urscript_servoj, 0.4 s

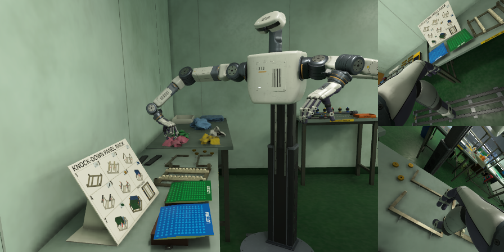R joints 13 92 -58 66 136 -85 -154, 224 -620 979, -2 5 -100, -36 93 5, 32, tips 15 24 124, 24 71 125, 6 70 125, -10 40 66, -21 39 60. L joints 54 77 -51 116 95 -61 -17, 476 295 1174, 0 -1 -100, -64 77 -1, 96, tips 15 12 123, 21 -106 124, 4 -106 125, -13 -107 122, -28 -104 102. Torso joints 873. Base. Camera 1575 488 1336, -80 -57 -16, -57 82 -5
servoj([0.2198, 1.5979, -1.0199, 1.1457, 2.3765, -1.4803, -2.6912]) # right
rq_move(171) # right
set_thumb([0.015, 0.024, 0.124]) # right
set_index([0.024, 0.071, 0.125]) # right
set_middle([0.006, 0.070, 0.125]) # right
set_ring([-0.010, 0.040, 0.066]) # right
set_little([-0.021, 0.039, 0.060]) # right
servoj([0.9488, 1.3491, -0.8841, 2.0186, 1.6663, -1.0676, -0.2919]) # left
rq_move(0) # left
set_thumb([0.015, 0.012, 0.123]) # left
set_index([0.021, -0.106, 0.124]) # left
set_middle([0.004, -0.106, 0.125]) # left
set_ring([-0.013, -0.107, 0.122]) # left
set_little([-0.028, -0.104, 0.102]) # left
set_torso([0.873])
set_base([0.000, 0.000, 0.0000])

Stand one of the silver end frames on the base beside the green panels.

servoj([0.2322, 1.3333, -1.0115, 0.8692, 2.2540, -1.4658, -2.7562]) # right
rq_move(168) # right
set_thumb([0.015, 0.023, 0.124]) # right
set_index([0.024, 0.071, 0.126]) # right
set_middle([0.006, 0.071, 0.125]) # right
set_ring([-0.011, 0.040, 0.066]) # right
servoj([0.9481, 1.3500, -0.8842, 2.0181, 1.6673, -1.0667, -0.2934]) # left
